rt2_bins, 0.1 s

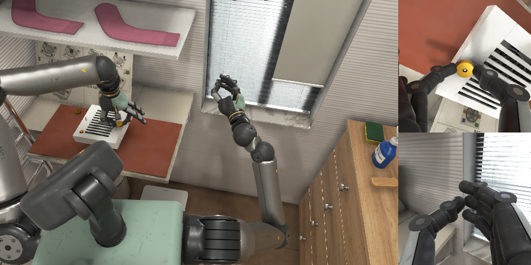R 635 -262 230, 95 30 10, 30 -95 7, 0, tips 0 -8 144, 23 2 146, 0 6 147, -23 2 146. L 523 103 124, 0 0 -100, -31 95 0, 19, tips 0 20 145, 23 -88 140, 0 -17 146, -23 -88 140. Base. Camera -184 -181 944, 63 -1 -77, 2 -100 2

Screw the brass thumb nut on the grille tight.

0 128 128 128 128 128 128 255 128 128 128 128 128 128 128 128 128 128 128 128 128 128 128 128 128 88 246 128 128 128 128 129 129 128 128 128 128 129 129 128 128 128
